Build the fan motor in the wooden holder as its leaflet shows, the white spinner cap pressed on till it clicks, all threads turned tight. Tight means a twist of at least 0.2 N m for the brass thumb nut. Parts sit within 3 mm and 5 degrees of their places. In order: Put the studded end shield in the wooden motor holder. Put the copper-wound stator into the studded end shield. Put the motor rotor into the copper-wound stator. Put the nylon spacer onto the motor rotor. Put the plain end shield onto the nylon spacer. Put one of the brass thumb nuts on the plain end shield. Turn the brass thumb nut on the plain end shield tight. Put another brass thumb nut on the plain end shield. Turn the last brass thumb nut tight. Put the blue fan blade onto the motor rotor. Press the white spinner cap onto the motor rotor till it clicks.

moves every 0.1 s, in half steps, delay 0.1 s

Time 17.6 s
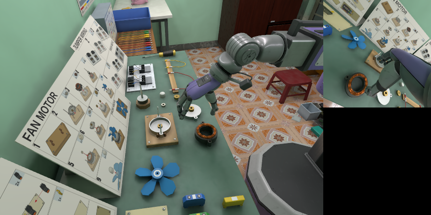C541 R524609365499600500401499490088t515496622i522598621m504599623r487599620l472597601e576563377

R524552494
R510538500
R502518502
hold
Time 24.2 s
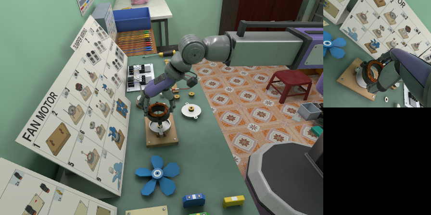C541 R490610374500600500401500490071t515504623i522590623m504590623r488583620l472584606e543562383

R502506502
R502506502
R502506502
R502506500
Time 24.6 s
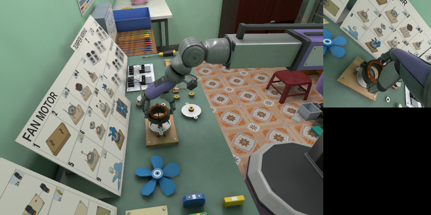C541 R490612374500600500401500490071t515504623i522590623m504590623r488583620l472584606e543564383

R502506500
R502506502
R500504502
R500504502
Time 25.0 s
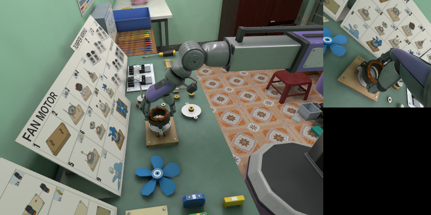C541 R490615373500600500401500490071t515504623i522590623m504590623r488583620l472584606e543567383

R502506502
R502506502
R502506502
R502506500
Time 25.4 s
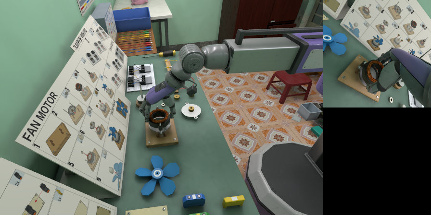C541 R490617374500600500401500490071t515504623i522590623m504590623r488583620l472584606e543568383

R502506500
R502506502t503532495m500492500
R502506502
R502506502
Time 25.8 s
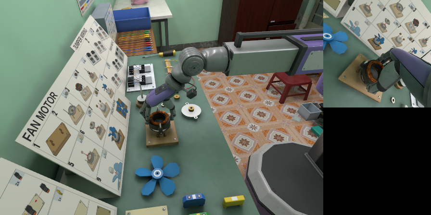C541 R490620373500600500401500490071t515504623i522590623m504590623r488583620l472584606e543570383

R502504500
R502506502
R502506502
R502506502
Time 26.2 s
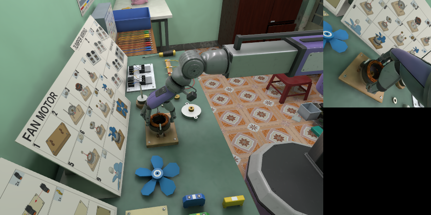C541 R490622373500600500401500490071t516504623i522590623m504590623r488583620l472584606e543572383

R502494502t501532495
hold
hold
hold
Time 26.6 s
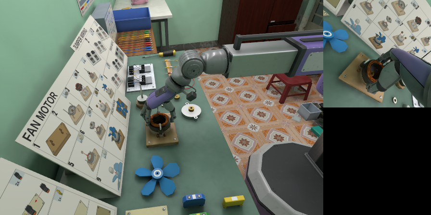C541 R490622374500600500401500490071t516504623i522590623m504590623r488583620l472584606e543572383

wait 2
R502498502t500520498i499487501m500495500r500498500
Rt500503500i500498500m500499500r500499500
Rt500499500i500501500m500501500r500501500
Rl500501500
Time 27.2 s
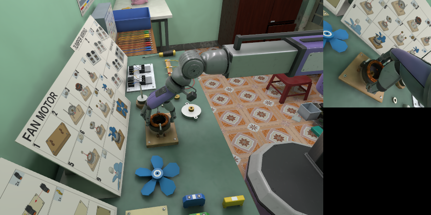C541 R490622374500600500401500490073t516503623i522591622m504591623r488583620l472584606e543572383

Rt500499500m500501500r500501500l500502500
Rt500499500i499500500m500501500r500502500
Rt500496499i500503499m500504500r500504500l500504499
Rt499493499i500507498m500507500r500511500l500508497
Ri500508498m500508500r500511500l500509496
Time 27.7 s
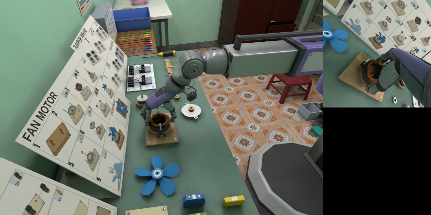C541 R490622374500600500401500490077t516501623i522593622m504592623r488585620l472586605e543572383

Rt499497500i500504499m500505500r500510500l500507497
R500494500i499500500m500501500r500506499l500505498
R500480500t500501500
R502462502t500501500
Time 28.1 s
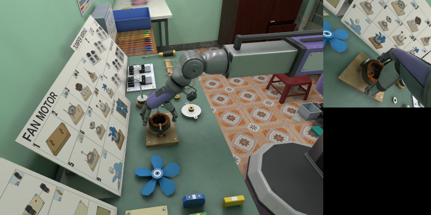C541 R490622374500600500401500490089t515495622i522600620m504600623r488597620l472595602e543572383

R502444502i500499500
R502438502
R502448500
R502466500
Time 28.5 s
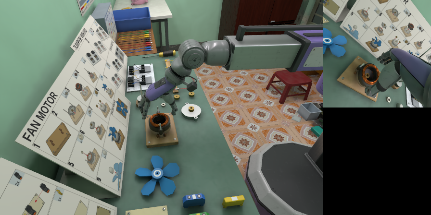C541 R490612374500600500401500490087t515496622i521598621m504599623r488599619l472597601e543564383

R500482502
hold
R502498502
hold
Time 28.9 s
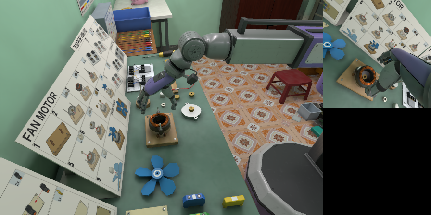C541 R490608374500600500401500490087t515496622i521598621m504599623r488599619l472597601e542560383

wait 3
Rt500499500i499501500m500490499r500496501
Rt500497500i497503499m500467494r500478500l501489504
Rt500495500i495505498m501451480r501448485l503467503
Rt500495500m502450468r503441466l508444486
Rm502471473r504457465l509448469
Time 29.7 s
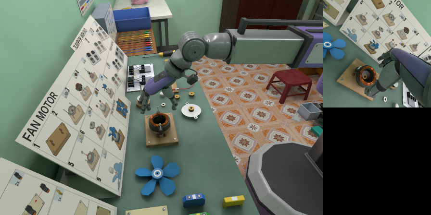C541 R490608374500600500401500490076t515493622i518601620m503569618r487576619l472585605e543560383

Rm502486481l507468467
Rm501495492l504490482
Rm501497495r500498497l502498495
R500498504t500503500i500498501r500498493l501499497
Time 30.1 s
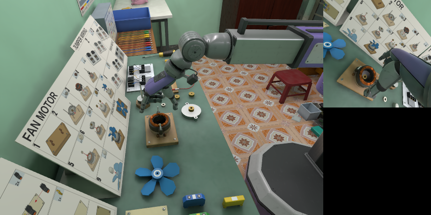C541 R490608374500600500401500490065t515490622i516603619m506538589r491533585l481534574e543560383

R498496510t500506500i499495502m500499499
R494496516t500509500i499492502r500499495l500499497
R494496518t500511500i499491503
R492496522t500510498i500491500
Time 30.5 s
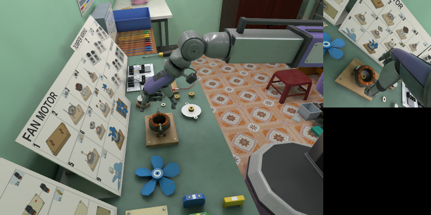C541 R490607375500600500401500490057t515496622i515599620m506536587r491532579l482532571e542560384

R489494530t500512491i500491496
R485492536t500511487i500491490
R483492540t501509487i501491486
R483492542t501509491i501490488
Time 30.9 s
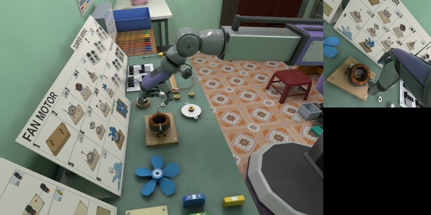C541 R487607381500600500401500490036t515510615i515587617m506536587r491531579l482532571e539560389

R483492544t501509494i502490492
R483494544t501510496i501489497
R481494546t501510498i501491499
R481494544t501504499i501495500
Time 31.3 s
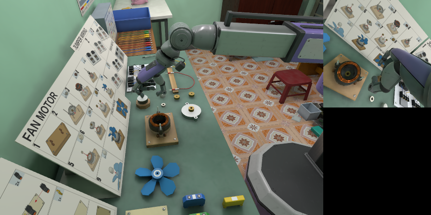C541 R483606389500600500401500490019t517521605i517574605m506536587r491531579l482532571e535559396

R481494546t500503500i500496500
R483494546i500498500
R481494546
R481496544t500500499i501496499m500500499l501500500
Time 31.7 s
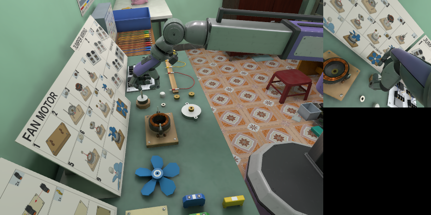C541 R479605399500600500401500490010t517527604i517568605m506536587r491531579l482532571e531558404

R483498542i500499500m500501500
R485498540t500501500
R485496536
R487498534i500501500
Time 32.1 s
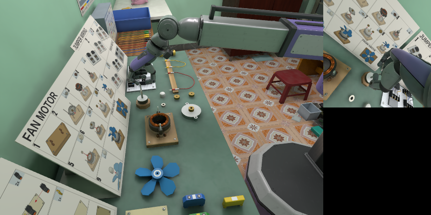C541 R475605407500600500401500490009t517527604i518566605m507537587r491531579l482532570e527558412

R491500526
R494502518m500499500
R496500514
R496500512
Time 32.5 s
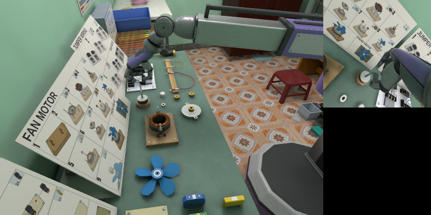C541 R472605413500600500401500490009t517528604i518567605m507537587r491531579l482532570e524558417

R498498508
R502498504
hold
hold
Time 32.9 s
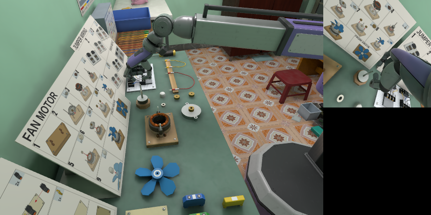C541 R471605414500600500401500490008t517528604i518567605m507536587r491531579l482532570e524558418

hold
hold
R502498500
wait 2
R502498500
R502500500
R502504498
R502508500
R502510500
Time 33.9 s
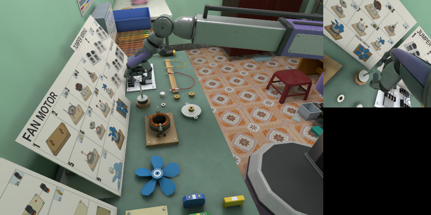C541 R471606414500600500401500490008t517528604i518567605m507536587r491531579l482532570e524559418

R502508502
R502508500
R502508500
R502510500
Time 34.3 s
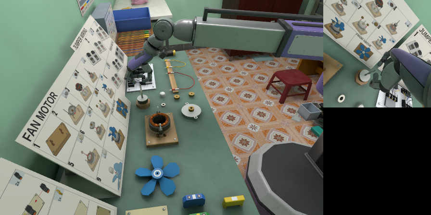C541 R471608414500600500401500490008t517528604i518567605m507536587r491531579l482532570e524561418

R502510502
R502510502
R502508502
R502508500
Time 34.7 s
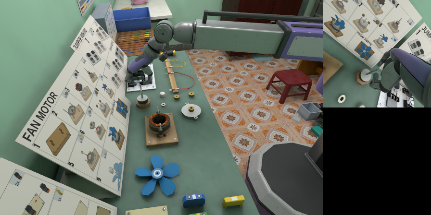C541 R471611414500600500401500490008t517528604i518567605m507536587r491531579l482532570e524563418

R502508500
R502510500
R502510502
R502508502
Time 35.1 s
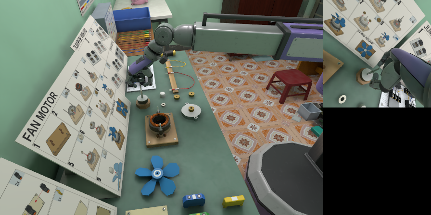C541 R471613414500600500401500490008t517528604i518567605m507536587r491531579l482532570e524565418

R502508500
R502508500
R502510500
R502510502
